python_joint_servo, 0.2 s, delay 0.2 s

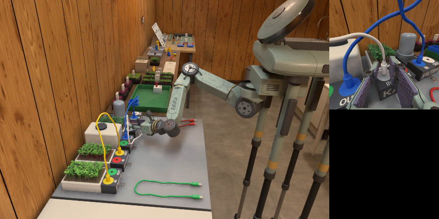R joints 36 107 -115 123 -160 98 122, 824 27 78, 89 -40 -20, -41 -91 0, 25. Torso joints 618. Base. Camera 560 1157 751, 7 -89 -45, -100 -9 2
arm.servo_j([0.635, 1.859, -2.003, 2.139, -2.794, 1.708, 2.134])
arm.gripper.move(0.025)
torso.move(0.618)
base.move(0.000, 0.000, 0.000)

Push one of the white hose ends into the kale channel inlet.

arm.servo_j([0.628, 1.860, -2.008, 2.140, -2.802, 1.718, 2.135])
arm.gripper.move(0.000)
